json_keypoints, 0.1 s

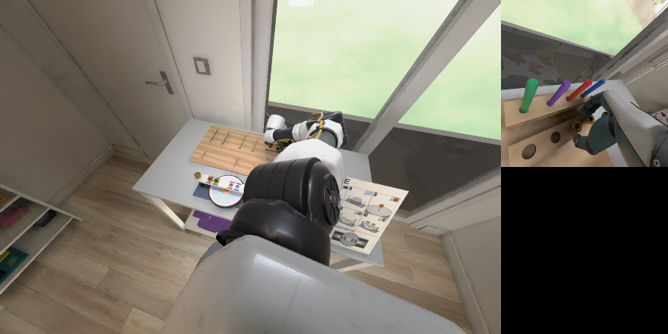R 90 -765 862, 0 0 -100, -70 -72 0, 39, tips 15 20 124, 24 74 126, 6 74 125, -10 40 66, -21 39 60. Base. Head -67 53. Camera 18 -75 1549, 23 -55 -80, -92 -39 0
{"arm": {"points": [89.4, -765.1, 981.7, 110.0, -744.1, 861.7, 69.1, -786.4, 861.7], "thumb": [14.9, 19.9, 124.1], "index": [23.5, 73.8, 125.8], "middle": [6.3, 73.6, 125.5], "ring": [-9.6, 40.2, 65.9], "little": [-21.4, 38.6, 59.7]}, "base": [0.0, 0.0, 0.000], "head": [-1.170, 0.926]}

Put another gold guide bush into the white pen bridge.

{"arm": {"points": [90.1, -764.2, 964.5, 111.0, -743.4, 844.6, 70.2, -785.5, 844.5], "thumb": [14.8, 19.7, 124.4], "middle": [6.3, 74.4, 125.5], "ring": [-9.7, 40.1, 65.8], "little": [-21.0, 39.1, 59.3]}, "base": [0.0, -0.1, 0.000], "head": [-1.169, 0.926]}
